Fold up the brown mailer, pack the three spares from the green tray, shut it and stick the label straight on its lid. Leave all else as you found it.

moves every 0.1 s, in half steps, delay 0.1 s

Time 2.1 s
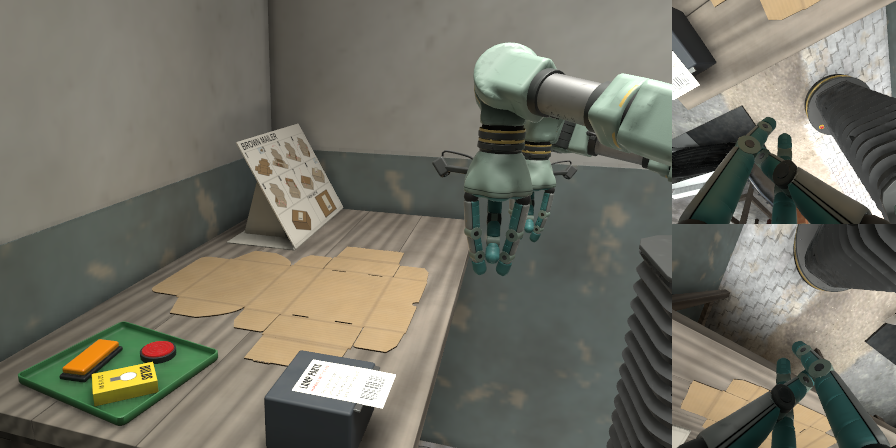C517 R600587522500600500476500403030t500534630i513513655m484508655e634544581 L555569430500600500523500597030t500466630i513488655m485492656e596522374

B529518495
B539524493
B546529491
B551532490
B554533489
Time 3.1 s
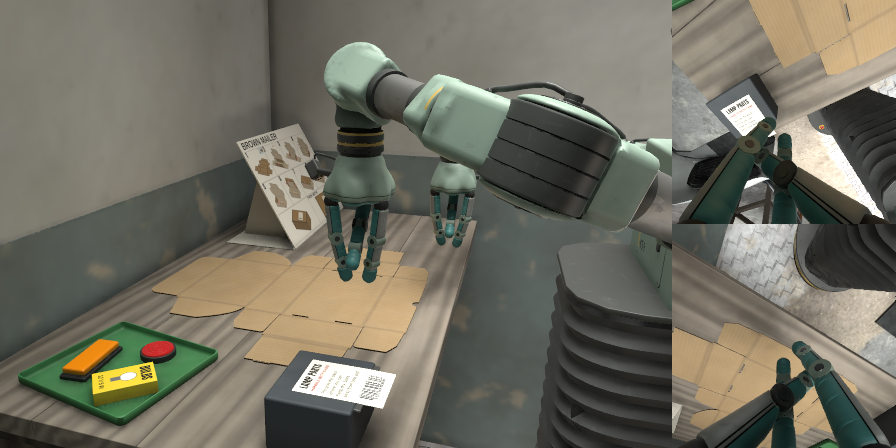C517 R556588513500600500471500404030t500534630i513513655m485508655e594544570 L506569424500600500529500596030t500466630i513488655m485492656e544522365

L508494501 B531519494
B521514496
B511507498
hold
hold
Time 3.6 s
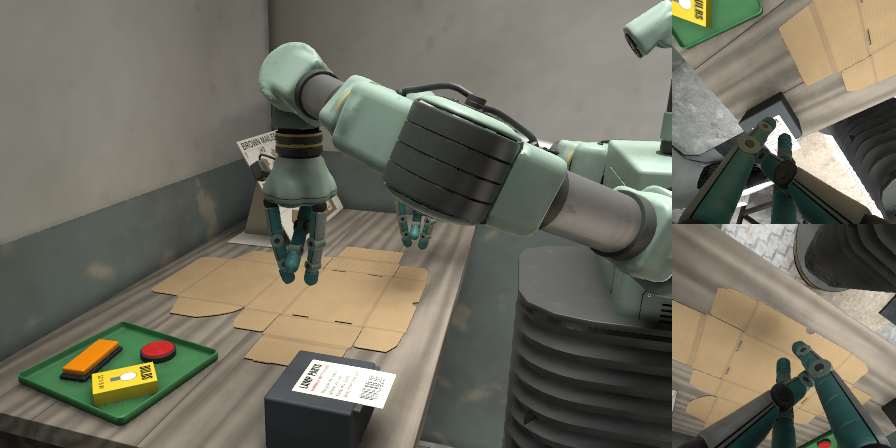C517 R541588511501600500469500405030t500534630i513513655m485508655e581544567 L489569422500600500531500595030t500466630i513488655m485492656e527522363

hold
hold
hold
hold
hold
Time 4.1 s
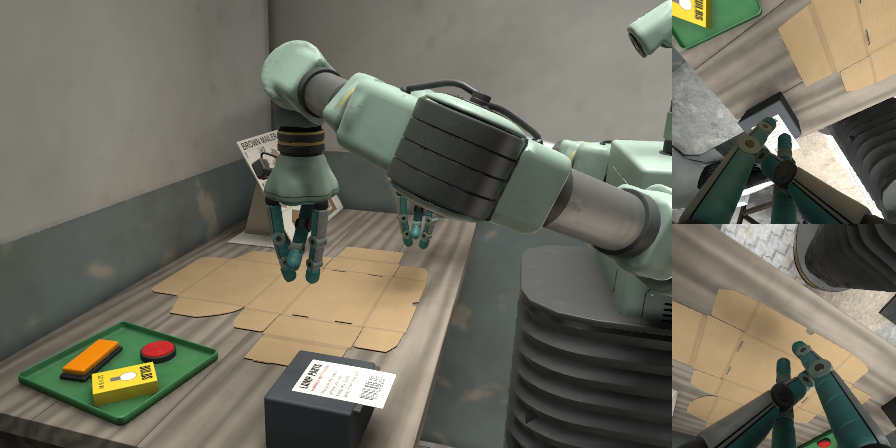C517 R542588511500600500469500405030t500534630i513513655m485508655e581544567 L490569422500600500531500595030t500466630i513488655m485492656e527522363

hold
R492502519500500504500 L495508512502474504500
R477508538503500508500 L486520523503446508500
R464514553503500510500 L479530532505424510500
R463514559505500512500 L477530536507416509500
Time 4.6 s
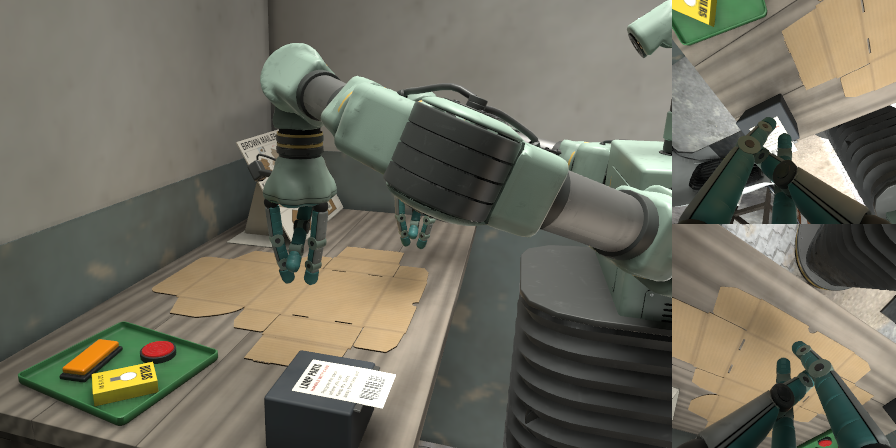C517 R540588513499600500469500405030t500534630i513513655m485508655e582544568 L489570424499600501520500598030t500466630i513488655m485492656e526523364

R463514559503500512500 L479530536509416509500
R465512557505500512500 L479530534509414509500
R463514557503500512500 L479530534511414509500
R463514557505500512500 L477532534513414509500
R463514557503500512500 L477532534515416509500
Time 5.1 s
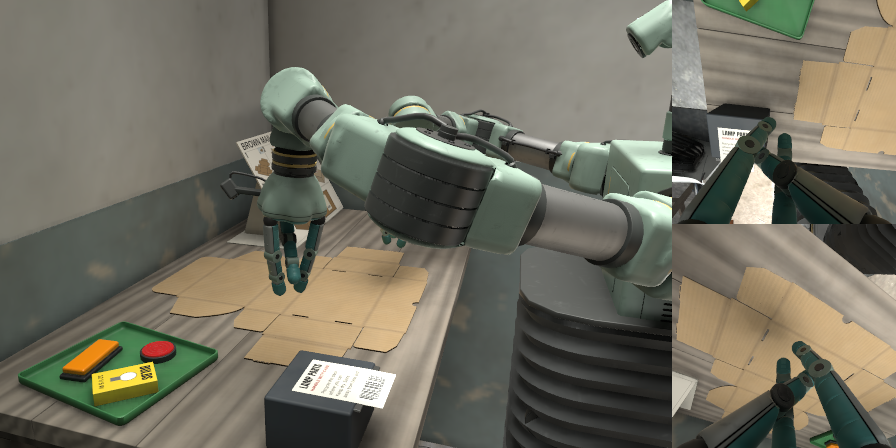C517 R532591525491600503469500405030t500534630i513513655m485508655e586546572 L483577431491600503462494592030t500466630i513488655m485492656e522530368

R463514557505500512500 L477532534515416509500
R463514557503500512500 L479530534515416509500
R463512557505500514500 L479530536517416507500
R463512557503500514500 L477530534519416506500
R463512557505500514500 L477532534521416506500e485552531
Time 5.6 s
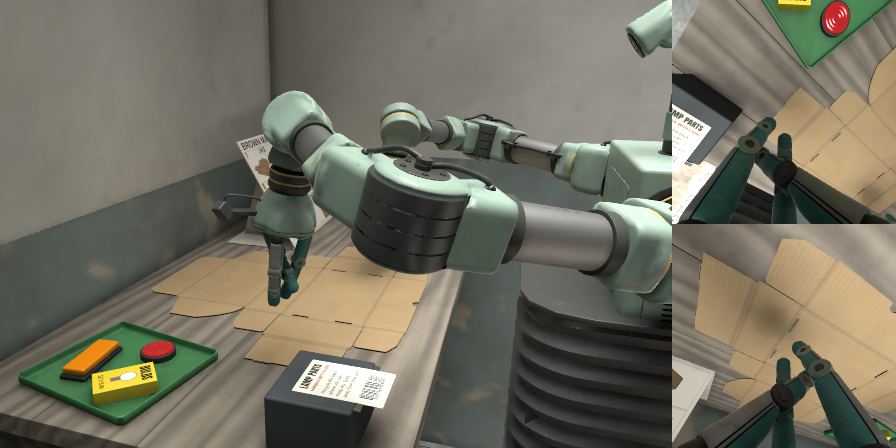C517 R523595537483598505469500405030t500534630i513513655m485508655e590549574 L478584438483598505417483554030t500466630i513488655m485492656e519538372

R463514557505500512500 L477532534523418506500
R462514555505500512500 L479532534523418506500
R462512555503500512500 L477532534525418506500
R462512555503500512500 L477530534526418504500
R465514557503500512500 L477532532528418504500
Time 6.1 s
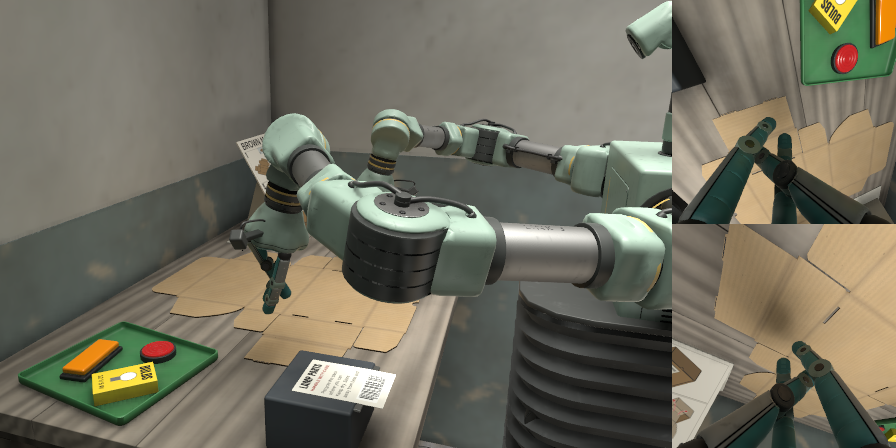C517 R515598549475597508469500405030t500534630i513513655m485508655e592552576 L473591446475597508403475496030t500466630i513488655m485492656e516547378

R463514557505500512500 L477530534528418504500
R463514557505500512500 L477532532528418504500e495544535
R462512555505500514500 L477530534530420503500e497532530
R462512555505500514500 L479530534532420503500e497524530
R462512555505500514500 L479532532534422501500e498524526
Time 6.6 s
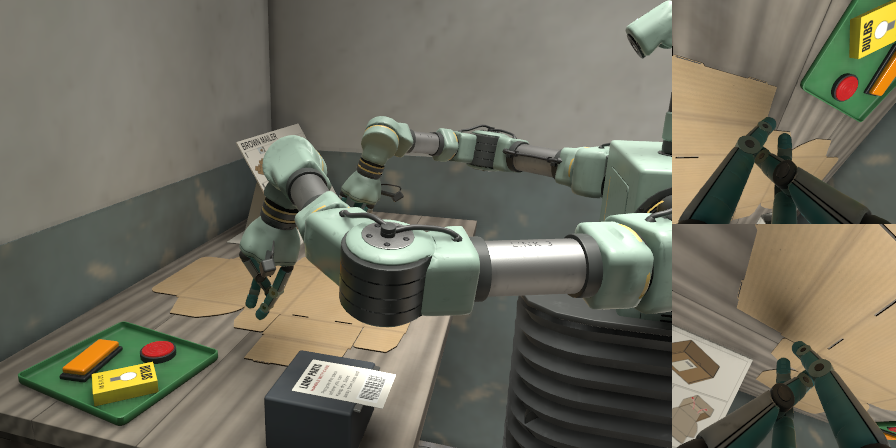C517 R507601561468594510470500405030t500534630i513513655m485508655e593555576 L467597453468594510423480439030t500466630i513488655m485492656e515556384

R463514557505500512500 L479532534534422501500e499524530
R464512553503500512500 L478530530534426501500e498520528
R475508538 L484520521526446502500e498510522
Le499506514
hold
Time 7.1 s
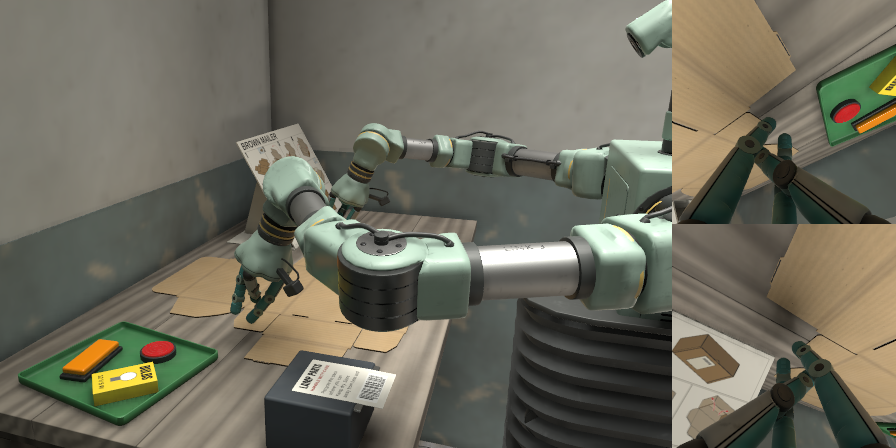C517 R499605573461591512470500405030t500534630i513513655m485508655e592559576 L462604460461591513465498406030t500466630i513488655m485492656e515560388

L502496498
L502496498500500500500
hold
hold
hold
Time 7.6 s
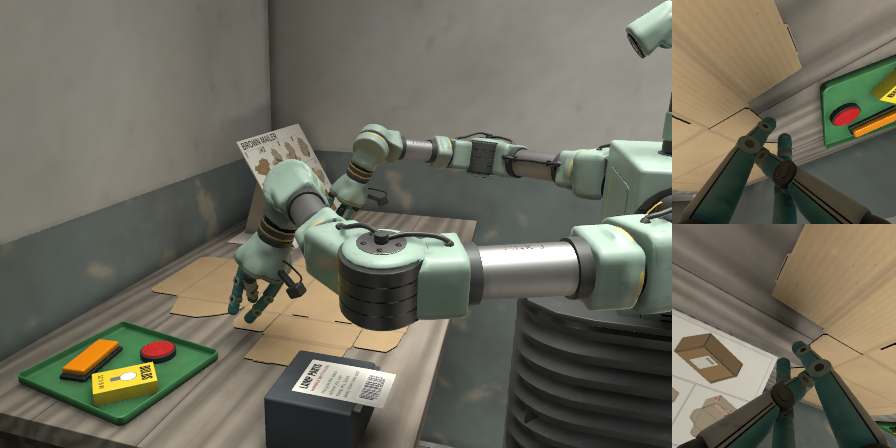C517 R499605573460591513470500405030t500534630i513513655m485508655e592559576 L462604460460591513469500405030t500466630i513488655m485492656e515560389

hold
R502494496 L504496496
R502492496 L504494496
hold
R502494496
hold
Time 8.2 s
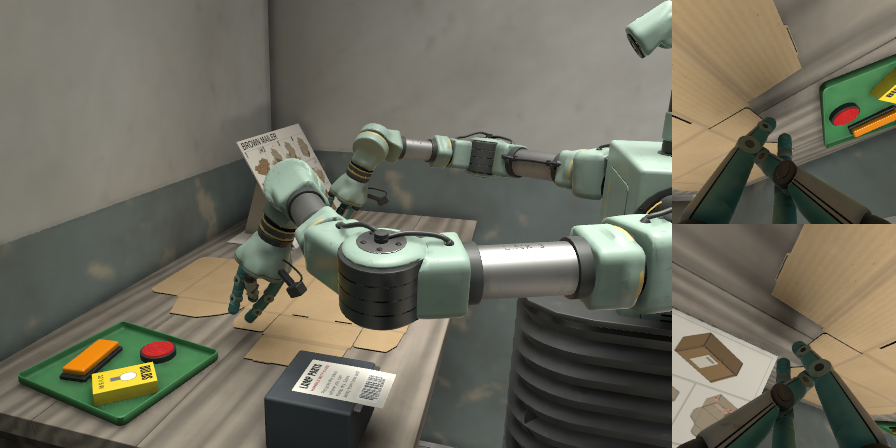C517 R499604573460591513469500405030t500534630i513513655m485508655e592559576 L462604460460591513469500405030t500466630i513488655m485492656e515560388

hold
R502512496 L502514496
R502528496 L504528496
R502538496 L503538494
R504536496 L506536496
R504526496 L506528496
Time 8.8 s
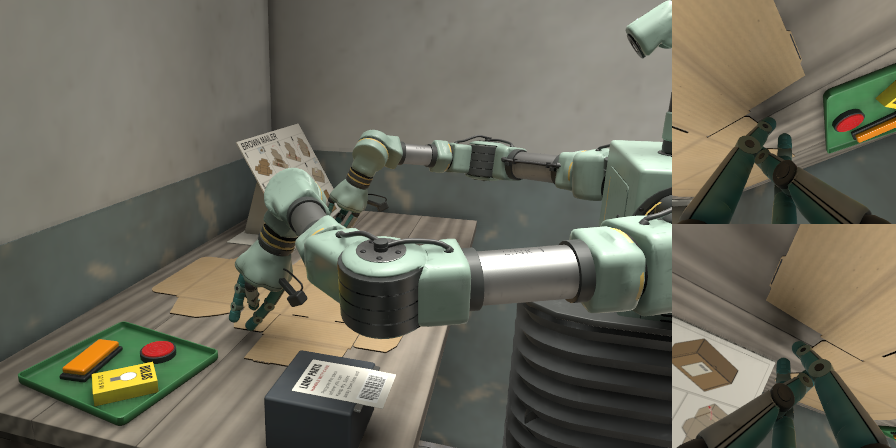C517 R498609573460591513469500405030t500534630i513513655m485508655e592561576 L462609460460591513469500405030t500466630i513488655m485492656e515562388

R508520495 L508520497
hold
L504504498
hold
hold
Li502500500
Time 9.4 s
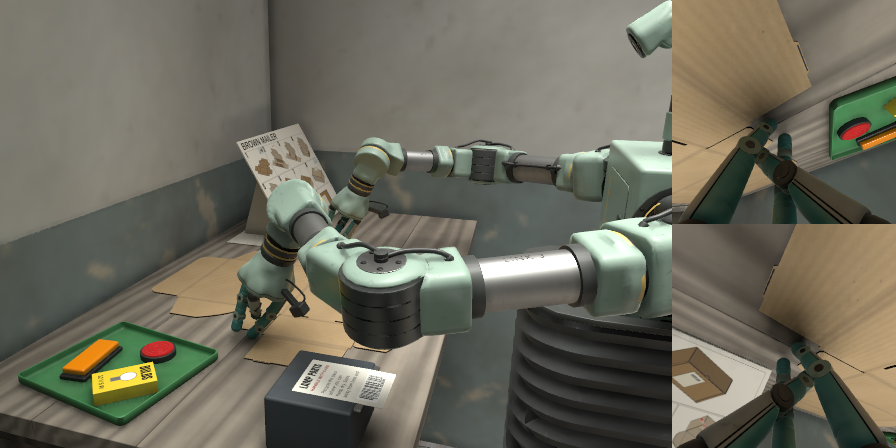C517 R499612572460591513470500405030t500534630i512513655m485508655e593563576 L463612459460591513469500405029t500466630i511488655m485492656e515565387

R504498498i502499501 L504500498
R514496495 L514498495i503500501
R529494490 L529496490i503500501
R549494484 L549494482
R564494479i503500500 L564494477i505499501
R572496476i503501500 L572496476
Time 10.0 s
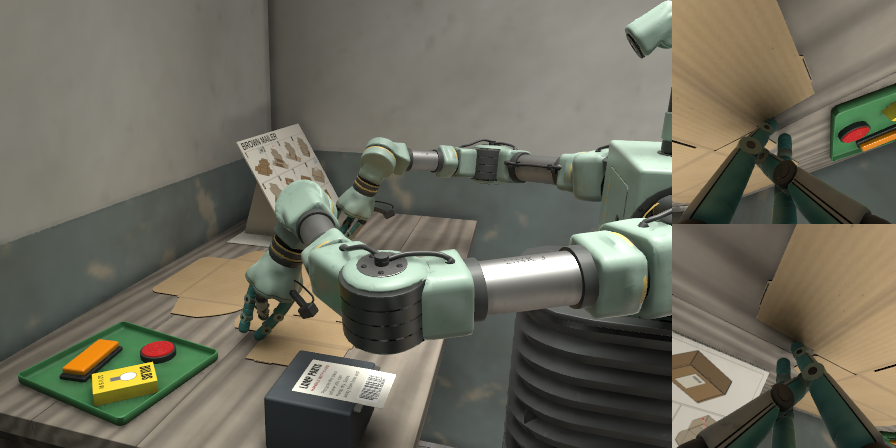C517 R504612571460591513469500405029t500534630i512512656m485508655e596563578 L467612458460591513469500405029t500466630i511488655m485492656e515565385

R576498476i505502501 L576498476e505484461
R576498474i504501500 L576498476i504499501
R576498476i504501501 L576498474
R576498476 L576500476i504499501
R576498476 L576500476
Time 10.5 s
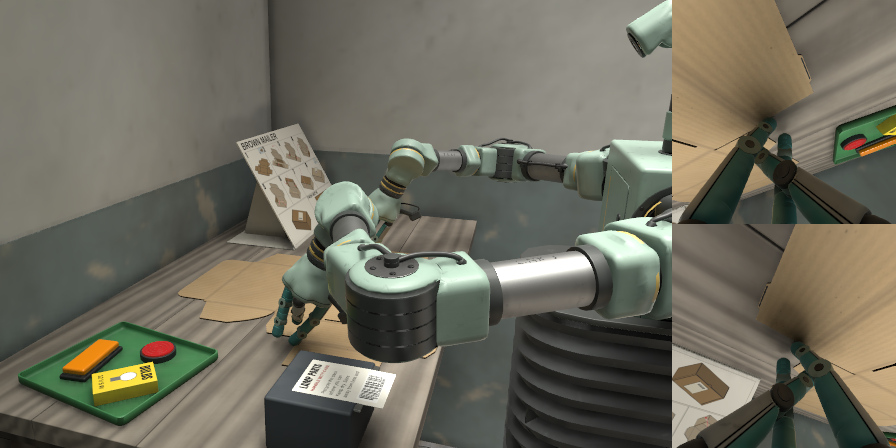C517 R519612566459590513469500405029t500534630i512512655m485508655e607563583 L483611453459590513469500405030t500466630i512488655m485492656e517562376

R576498476i504501501 L576498476
R576498476 L576498476
R574498476 L576498476
R572498476i504501501 L572498476
R562498479 L562500479
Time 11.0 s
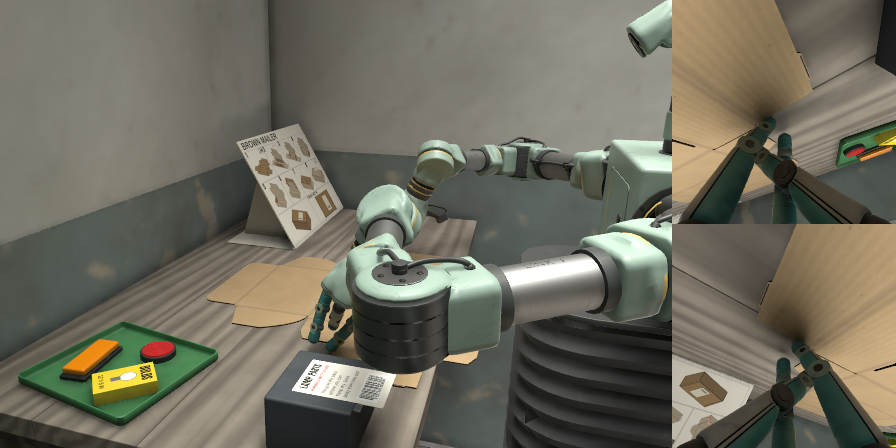C517 R534612562459590513469500405030t500534630i513512655m485508655e619563587 L498611448460590513469500405030t500466630i513488656m485492656e518562371

R549498482 L549500482
R529498488i503501500 L529500488
hold
R506498498
Ri502501500
